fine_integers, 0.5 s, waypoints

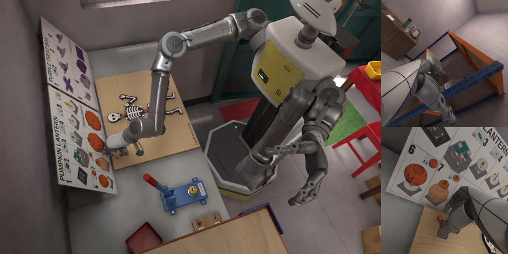R 827 -99 41, 4 -2 -100, 90 -44 4, 12, tips 16 31 122, 18 71 124, 7 47 81, -11 43 71. L 555 380 574, 99 -14 -3, -14 -99 8, 104, tips 9 10 133, 25 -112 135, 7 -113 135, -11 -113 131. Base. Camera 899 434 1108, -34 -40 -85, -85 51 11
82706,-9892,4130,26338,16456,323,1220,1640,3063,12221,1787,7083,12414,690,4723,8051,-1066,4347,7142,55507,37951,57419,21466,-685,20811,10370,877,989,13310,2490,-11246,13485,651,-11254,13531,-1136,-11320,13130,0,0,0

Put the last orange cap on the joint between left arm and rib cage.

82708,-9962,2068,26329,16450,339,1185,1659,3053,12223,1783,7067,12409,687,4741,8062,-1068,4346,7151,55502,37938,57423,21458,-693,20826,10370,878,986,13311,2493,-11248,13484,652,-11251,13532,-1136,-11319,13130,-6,0,0
